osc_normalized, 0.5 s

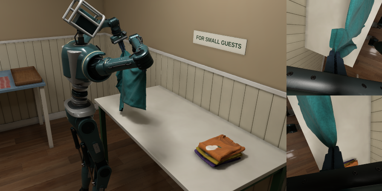R 359 -213 413, 31 0 -95, 95 1 31, 3. L 361 90 487, 35 1 -94, -94 0 -35, 3. Base. Camera -426 -1556 874, 46 80 -38, 86 -50 0

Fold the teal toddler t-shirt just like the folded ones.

[0.289, 0.007, -0.408, 0.004, -0.059, -0.001, 0.99, 0.286, 0.003, -0.411, 0.010, -0.038, 0.003, 1.00, 0.000, 0.000, 0.000]
